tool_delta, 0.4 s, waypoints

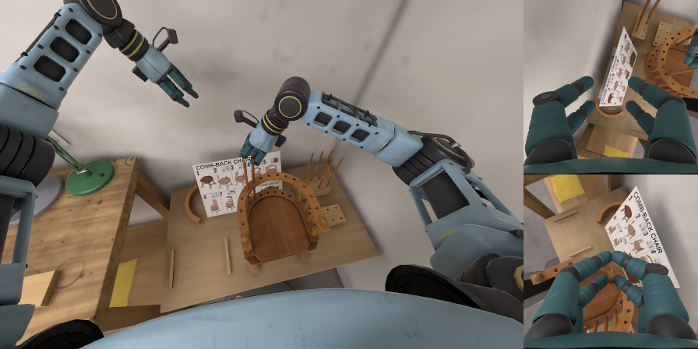R -40 396 353, -47 88 8, 17 0 98, 0, tips 19 -5 130, 19 8 131, -19 11 131, -19 -11 131. L -221 280 493, 42 88 23, 49 0 -87, 42, tips 18 29 131, 19 -29 131, -19 -29 131, -19 29 131. Base. Head -8 54. Camera 896, 0 81 58, 100 0 0

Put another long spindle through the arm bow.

R500501500500499500522t500486500i500510500m500507500r500493500 L500500500500498500501t500501500i500500500m500499500r500501499 B500500500 E502500
